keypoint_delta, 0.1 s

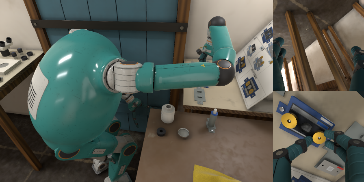R 346 545 844, 0 100 2, -41 -1 91, 22, tips 0 -20 145, 12 19 147, -12 20 147. L 16 896 836, 60 72 -35, 77 -40 50, 126, tips 0 75 145, 12 -74 147, -12 -74 147. Base. Camera 1353, -3 63 78, 100 5 0

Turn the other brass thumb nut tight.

R501500500503500493497500507t500497500i500505499m500503500 L500500500i500500500m500500500 B500500500
